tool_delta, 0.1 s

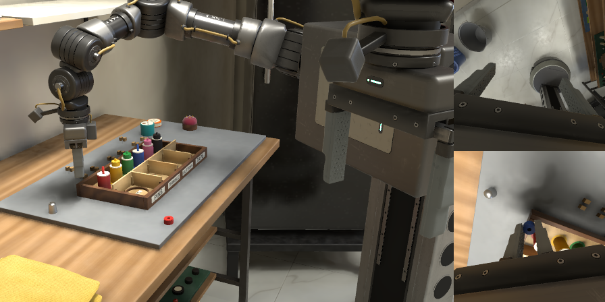R -333 463 1068, 0 100 0, -26 0 97, 19. L 144 197 414, 0 100 0, -51 0 86, 110. Camera 549, 1 36 93, 100 -2 0

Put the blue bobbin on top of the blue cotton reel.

R463537484500500500481 L500501499500500500500
